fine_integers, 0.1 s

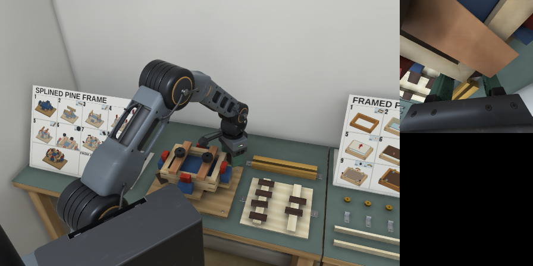R 215 -492 77, 1 0 -100, 99 -11 1, 51. Base. Camera -496 62 882, 68 -41 -61, -55 -84 -4
21500,-49205,7742,23358,20919,95,5093,0,0,0

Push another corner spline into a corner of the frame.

21567,-48859,7833,23364,20926,102,4098,0,0,1
